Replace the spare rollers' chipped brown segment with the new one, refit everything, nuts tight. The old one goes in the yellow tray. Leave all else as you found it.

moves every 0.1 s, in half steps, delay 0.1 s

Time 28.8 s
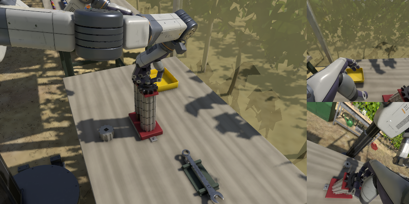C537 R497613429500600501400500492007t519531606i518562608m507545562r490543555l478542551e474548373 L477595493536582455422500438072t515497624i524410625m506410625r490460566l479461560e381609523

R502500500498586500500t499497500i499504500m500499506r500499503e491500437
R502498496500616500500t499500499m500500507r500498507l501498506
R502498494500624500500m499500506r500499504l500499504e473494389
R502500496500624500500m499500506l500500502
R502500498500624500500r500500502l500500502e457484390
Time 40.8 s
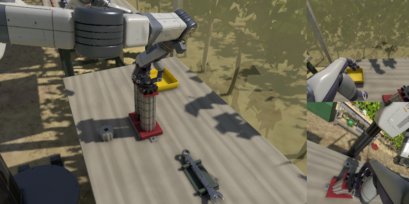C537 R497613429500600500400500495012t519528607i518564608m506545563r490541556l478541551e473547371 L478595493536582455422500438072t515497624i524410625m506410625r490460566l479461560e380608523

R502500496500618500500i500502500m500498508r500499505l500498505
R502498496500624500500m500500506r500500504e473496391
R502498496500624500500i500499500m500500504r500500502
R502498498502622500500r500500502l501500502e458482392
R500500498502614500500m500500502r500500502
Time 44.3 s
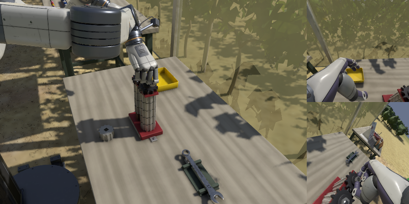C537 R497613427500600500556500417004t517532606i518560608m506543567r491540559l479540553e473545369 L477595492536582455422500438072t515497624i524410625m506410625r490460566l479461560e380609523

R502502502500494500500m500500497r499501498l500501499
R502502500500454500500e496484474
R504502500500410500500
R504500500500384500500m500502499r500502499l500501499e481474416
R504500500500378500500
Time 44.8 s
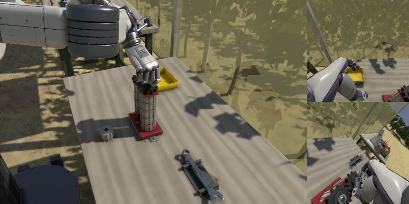C537 R497613427500600500583500445004t517533606i518560607m506543563r490541557l479541552e471541359 L477595493536582455422500438072t515497624i524410625m506410625r490460566l479461560e380608523

R504500500500378500500e462482397
R504500502500378500500
R504500502500382500500e455488410
R502500502502384500500e461474433
R502500502502400500500
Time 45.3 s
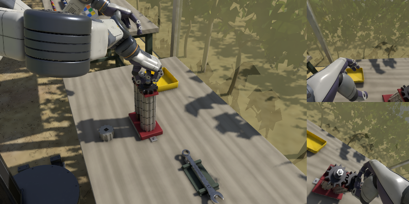C537 R497613427500600499594501534005t518532606i518560607m506545563r490542556l478542551e464539340 L477595492536582455422500438072t515497624i524410625m506410625r490460566l479461560e380609523

R502500502502420500500
R502502502500434502500
R502502502500438500500
R502500502500440500500
R502500502500440500500e504522502
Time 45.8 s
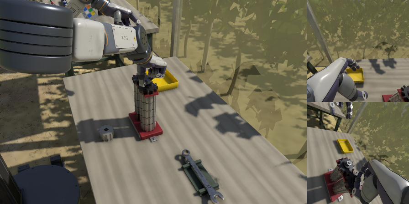C537 R498613428500600499549501587005t518532606i518560607m506545563r490542556l478542551e460534335 L477595492536582455422500438072t515497624i524410625m506410625r490460566l479461560e380608523

R502500502500440500500
R502500502500438500500
R502502504500426500500
R500500504500412500500
R500500504500400500500e533528561
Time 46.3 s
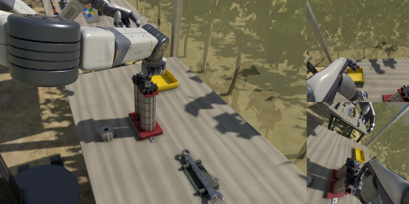C537 R498613428500600499498501600005t519532606i518560607m506545563r490542556l478542551e462540337 L477595492536582455422500438072t515497624i524410625m506410625r490460566l479461560e380609523

R500502504500388502500
R500500504500380502500e542516602
R498500502500376502500
R498502502498376500500e531504613
R498502502498376500500
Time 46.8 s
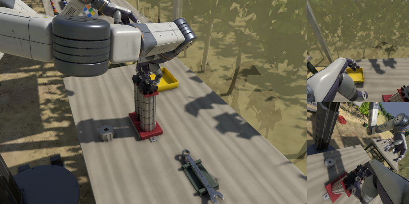C537 R497613429500600501412500548005t519533606i518560608m506545563r490542556l478542551e472546362 L478595492536582455422500437072t515497624i524410625m506410625r490460566l479461560e380609523

R498498500496398500500
R500496500496442500500
R500494500
R502494500
R502494500
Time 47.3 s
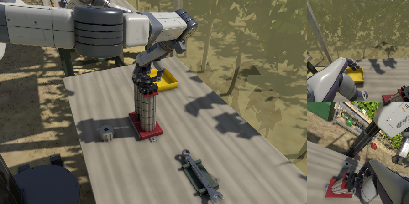C537 R497612429500600501400500493004t519533606i518560608m506545563r490542556l478542551e474546373 L478595492536582455422500438072t515497624i524410625m506410625r490460566l479461560e380609523

hold
R500496500
R500494500
R502492500e500488502
R500490500
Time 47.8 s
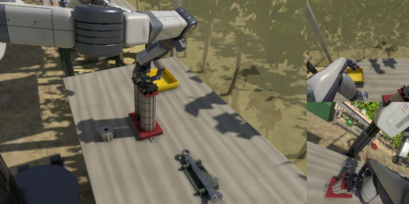C537 R497612429500600501400500493004t518533606i518560608m506545563r490542556l478542551e474546373 L478595492536582455422500438072t515497624i524410625m506410625r490460566l479461560e380609523

R500488500
R498486500
R500486498
hold
hold
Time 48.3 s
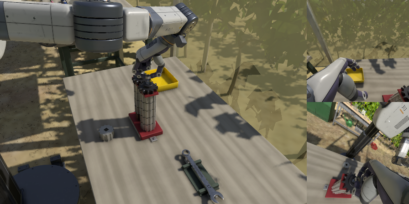C537 R497608429500600500400500493004t518533606i518560608m506545563r490542556l478542551e474543373 L478595492536582455422500438072t515497624i524410625m506410625r490460566l479461560e380608523

R500500500
hold
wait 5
R518482499500512500500
R542466499500528500500
R578458498500554500500t499505498i502492496r500501499
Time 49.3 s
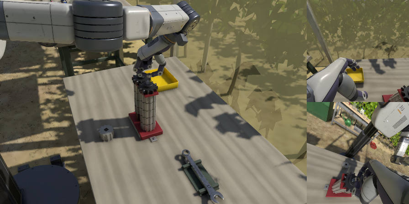C537 R501605429500600500400500502004t518533606i518560608m506545563r490542556l478542551e474542373 L478595493536582455422500438072t515497624i524410625m506410625r490460566l479461560e380608523

R598470498500574500500
R597504490500590500500e501514512
R580542482500598500500e498524480
R550582472500596500500e489534435
R521608468500588498500
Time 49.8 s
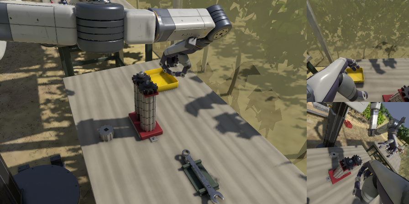C537 R520606427499600500422500563004t517533606i519560608m506545563r490543556l478542551e474545376 L478595493536582455422500438072t515497624i524410625m506410625r490460566l479461560e380609523

R503622466500582498500
R497624468500580498500
R494624469502578498500e470542419
R495626467502578498500e471538434
R495626467502578498500e472538448
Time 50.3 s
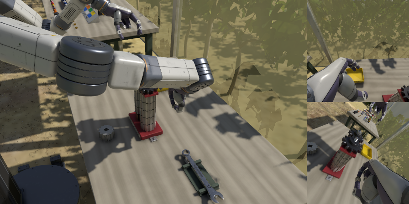C537 R521636419500600499480500598004t517533606i519560608m506545563r490543556l478542551e469556355 L478595492536582455422500438072t515497624i524410625m506410625r490460566l479461560e380608523

R493624467500576498500e475540462
R492618471500566498500e481542480
R494606479500550498500e488544499
R497584490500530500500e491542511
R496556496e493536513
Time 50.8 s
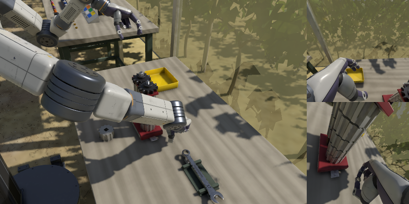C537 R520664412500600500534500594004t517533606i519560608m506545563r490543556l478542551e464566348 L478595492536582455422500438072t515497624i524410625m506410625r490460566l479461560e380609523

R500526498e495520508
R498510500500500498500e498508502
hold
hold
hold
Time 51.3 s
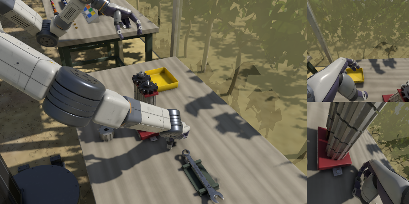C537 R520669412500600500536500593004t517533606i519560608m506545563r490543556l478542551e463571350 L477595492536582455422500438072t515497624i524410625m506410625r490460566l479461560e380609523

Rt500502499i500496498
R500500500t500501500i500499500
Rt500498500i500502500
R500498500t500496500i500504500
Rt500493500i500508500m500499503r500499502l500499501
R502494500t500498500i499503500m500499505l501498502
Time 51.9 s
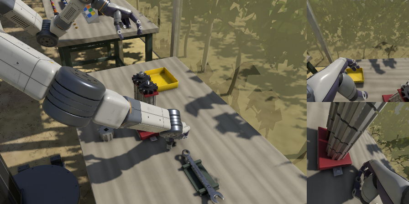C537 R520669412500600500536500593008t517531606i519562608m506545563r490543556l478542551e463571350 L478595492536582455422500438072t515497624i524410625m506410625r490460566l479461560e380609523

R502476502t500497500i499503500m500500506r500498506l501498505
R500450502500504500500t500499500m500500506r500499504l500500504
R498420506500516500500i499501500m500500505l500499503e512416475
R494400506500528500500m500499505r500500502l500500502e518386479
R491398507500532500500e517378491
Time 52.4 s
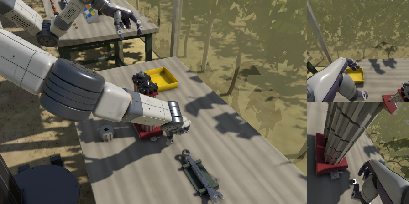C537 R520658413500600500542500591014t517526606i517567608m506544571r490541561l478539556e465556346 L478595492536582455422500438072t515497624i524410625m506410625r490460566l479461560e380609523

R489412507500530502500r500500502l500500503e512386503 Le498496500
R493420507500528502500r500500502l500500502e510388521
R494430506500526502500e503406516
R496440504500522502500r500500502l501500501e494440500
R494450504500520502500e484478473
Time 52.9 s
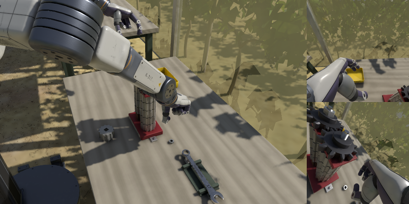C537 R518638414500600500561500579014t517526606i517567608m506544574r490541564l478539559e467534348 L478595493536582455422500438072t515497624i524410625m506410625r490460566l479461560e380608523

R496452502500518500500e481502460
R498450502500518500500r500499501e481508460
R496432506500524500500e476510454
R493404509500534500500e472504452
R491382509500540500500
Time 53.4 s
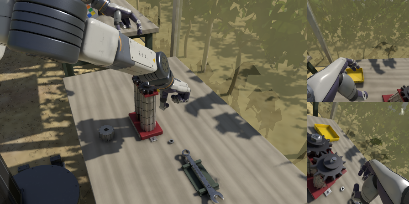C537 R517625415500600500574500568014t517526606i517567608m506544574r490540566l479539559e462532339 L478595492536582455422500438072t515497624i524410625m506410625r490460566l479461560e380609523

R491374509500544500500
R480378521500552502500
R467388536498566502500e511448535
R447418556498582502500e532448575
R428452577498598500500e551452620
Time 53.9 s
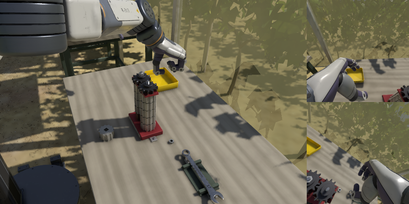C537 R513595419500600501595500531014t517526606i517567608m506544574r490540566l479539559e459526336 L478595492536582455422500438072t515497624i524410625m506410625r490460566l479461560e380609523

R421498584498610500500e559470661
R423536580498618502500e553488687
R437570565498624502500e541520686
R450594552498624502500e529554665
R465596535498602502500e517566620
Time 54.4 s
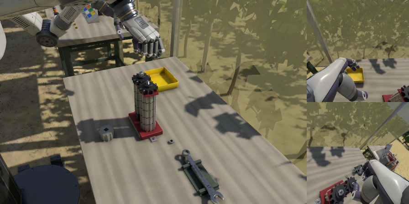C537 R494597438500600501574500433014t517526606i517567608m506544574r490540566l479539559e472523380 L477595493536582455422500437072t515497624i524410625m506410625r490460566l479461560e380608523

R478580520500568502500
R489556507500536500500
R494540502500514500500t500501500i500499500
R498524500t501505500i501495500
hold
